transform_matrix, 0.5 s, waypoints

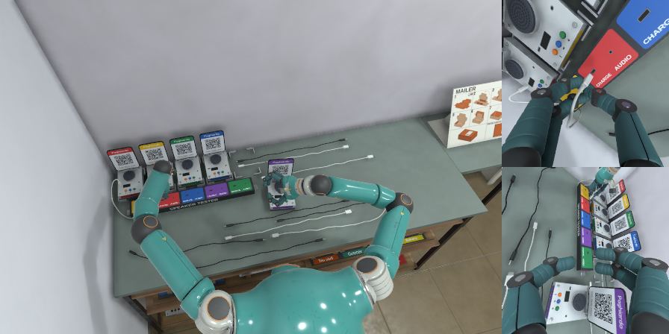R 497 -26 244, 45 70 -55, 77 1 64, 25, tips 0 -22 130, 12 20 131, -12 20 131. L 670 402 103, 20 25 -95, -79 -53 -31, 0, tips 0 5 144, 12 -11 147, -12 2 144. Base. Camera -212 183 1388, 58 -12 -80, -22 -97 -1
right matrix: -0.459 0.765 0.451 0.497 0.712 0.013 0.702 -0.026 0.532 0.643 -0.550 0.244; gripper: 0.025; thumb: 0.000 -0.022 0.130; index: 0.012 0.020 0.131; middle: -0.012 0.020 0.131
left matrix: 0.578 -0.790 0.202 0.670 -0.811 -0.531 0.246 0.402 -0.087 -0.306 -0.948 0.103; gripper: 0.000; thumb: 0.000 0.005 0.144; index: 0.012 -0.011 0.147; middle: -0.012 0.002 0.144
base: 0.000 0.000 0.000

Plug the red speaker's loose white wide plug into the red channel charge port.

right matrix: -0.456 0.765 0.455 0.497 0.710 0.005 0.704 -0.028 0.536 0.645 -0.545 0.244; index: 0.012 0.020 0.130
left matrix: 0.587 -0.787 0.189 0.670 -0.800 -0.529 0.284 0.402 -0.123 -0.318 -0.940 0.097; thumb: 0.000 -0.021 0.127; index: 0.012 0.015 0.134; middle: -0.012 0.017 0.135
